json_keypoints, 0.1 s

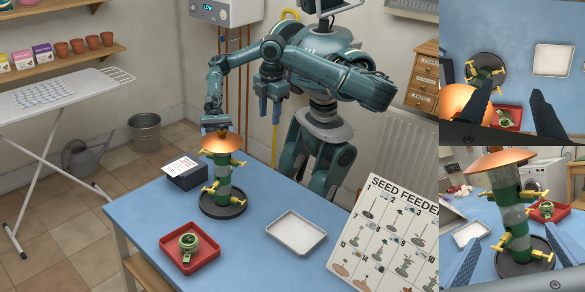R 513 146 1070, 26 95 -17, 97 -26 0, 85. L 418 327 1237, -1 0 -100, -19 98 0, 50. Base. Camera 911 1218 1788, -29 -79 -54, -93 36 -2
{"right": {"points": [482.0, 31.5, 1090.7, 462.4, 159.3, 1069.8, 563.3, 131.9, 1069.6]}, "left": {"points": [418.6, 327.3, 1357.1, 411.1, 361.6, 1237.2, 424.3, 293.2, 1237.1]}, "base": [0.0, 0.0, 0.000]}

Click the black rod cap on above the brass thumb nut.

{"done": true}
